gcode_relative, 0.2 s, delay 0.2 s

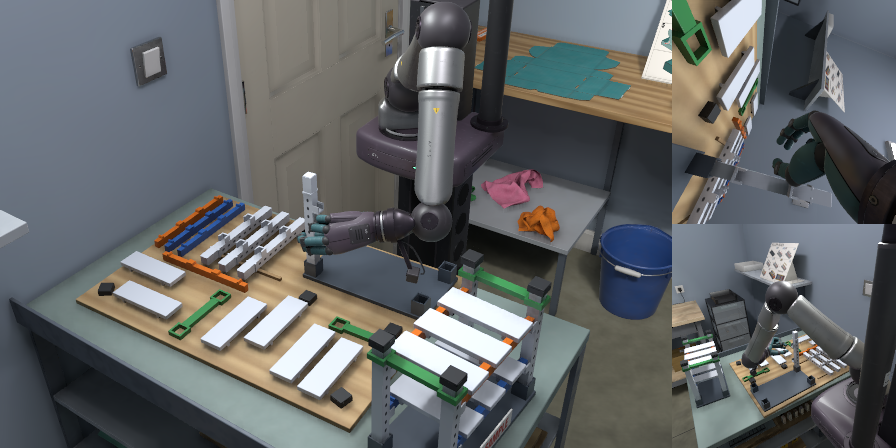R 517 55 151, -15 -93 -33, 97 -21 13, 21, tips 15 31 123, 24 67 125, 6 67 125, -10 40 65, -22 39 59. Base. Camera 1461 785 969, -68 -49 -55, -57 82 -2

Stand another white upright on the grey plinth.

G91 G1 X8.5 Y-23.8 Z-4.7 A4.0 B-2.7 C-7.1 S27.0
